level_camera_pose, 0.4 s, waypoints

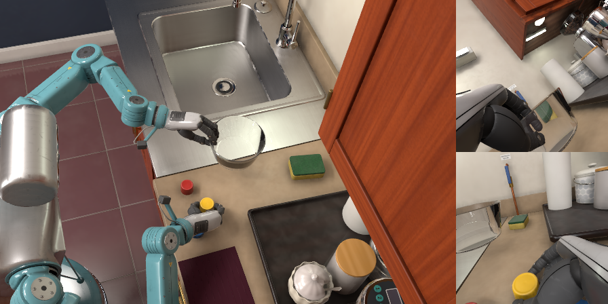R 31 1249 664, 3 63 78, 100 0 -4, 24, tips 15 19 124, 15 72 125, 6 44 74. L 33 1165 820, 69 71 -13, -71 70 5, 0, tips 15 -40 124, 21 -57 124, 4 -54 125. Camera 1266, 6 83 56, 100 -7 0
R508812416503563578600500496024t500500500i500500500m500500500 L508791455569571487429570505000t500500500i500500500m500500500

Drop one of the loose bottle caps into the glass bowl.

R508812416503563578600500496007t500509499i501491498m500500498 L508791455570570487429571505000t503484494i500506498m501508495
